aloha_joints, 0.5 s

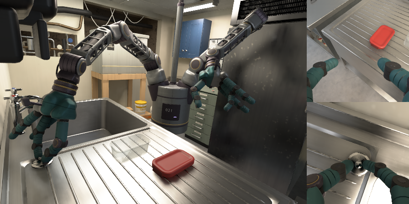R joints 12 58 -3 57 -31 40 118, 989 -466 36, 37 -17 -91, -42 -91 0, 21, tips 0 -26 231, 37 164 206, 0 24 234, -37 164 207. L joints 53 27 63 140 46 -41 15, 690 181 201, 77 -8 -64, -11 -99 -2, 99, tips 0 65 231, 37 -161 210, 0 -63 234, -37 -161 210. Torso joints 103. Camera 1473 -32 407, -96 -9 -27, -11 99 7
[0.926, 0.476, 1.099, 2.446, 0.804, -0.715, 0.266, 0.49, 0.000, 0.065, 0.231, 0.037, -0.161, 0.210, 0.000, -0.063, 0.234, -0.037, -0.161, 0.210, 0.208, 1.004, -0.056, 0.990, -0.544, 0.694, 2.053, 0.11, 0.000, -0.026, 0.231, 0.037, 0.164, 0.206, 0.000, 0.024, 0.234, -0.037, 0.164, 0.207, 0.103]

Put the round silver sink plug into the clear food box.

[0.926, 0.475, 1.099, 2.446, 0.804, -0.715, 0.266, 0.49, 0.000, 0.065, 0.231, 0.037, -0.165, 0.205, 0.000, -0.063, 0.235, -0.037, -0.165, 0.205, 0.204, 1.002, -0.058, 0.990, -0.545, 0.699, 2.054, 0.01, 0.000, -0.019, 0.230, 0.037, 0.158, 0.211, 0.000, 0.012, 0.231, -0.037, 0.156, 0.214, 0.103]
